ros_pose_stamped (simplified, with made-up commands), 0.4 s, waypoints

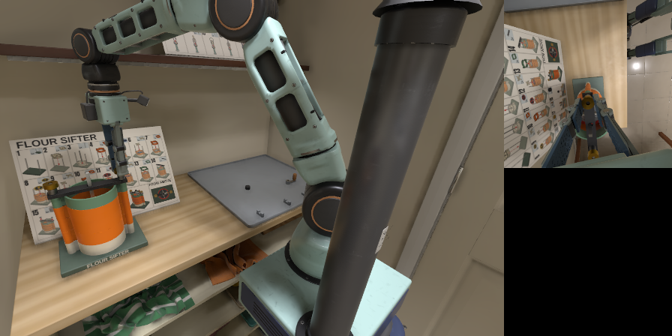R 489 278 235, 0 0 -100, -99 -16 0, 25. Base. Camera -167 374 499, 70 -59 -40, -63 -78 6
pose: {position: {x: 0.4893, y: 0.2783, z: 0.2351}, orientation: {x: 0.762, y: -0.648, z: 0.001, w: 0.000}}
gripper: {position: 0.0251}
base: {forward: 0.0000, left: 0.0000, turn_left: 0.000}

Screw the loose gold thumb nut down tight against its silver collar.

pose: {position: {x: 0.4893, y: 0.2783, z: 0.2352}, orientation: {x: 0.416, y: -0.909, z: 0.001, w: 0.000}}
gripper: {position: 0.0003}
base: {forward: -0.0001, left: -0.0001, turn_left: 0.000}
